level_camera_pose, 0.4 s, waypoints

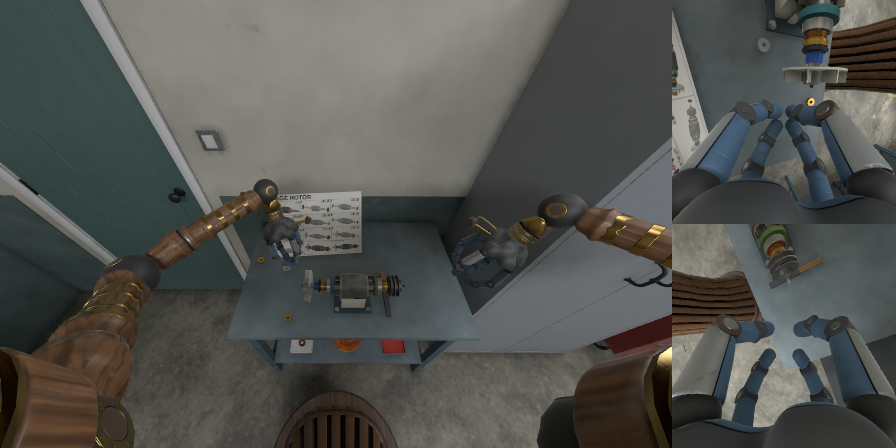R 398 608 379, -42 91 0, 85 40 34, 46, tips 0 -33 179, 32 0 178, 0 33 179, -33 0 179. L -173 727 502, 24 89 -39, 71 -44 -56, 14, tips 0 17 179, 17 0 179, 0 -17 179, -16 0 179. Base. Head 0 46. Camera 894, 0 72 69, 100 0 0
R599652345458591500585540534046t500500500i500500500m500500500r500500500 L457682375524589461571456444014t500500500i500500500m500500500r500500500 B500500500 E500500

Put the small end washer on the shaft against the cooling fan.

Rt500500499m500500499r500500499 L484701379504583444587469461014t500500501m500500501 E499501
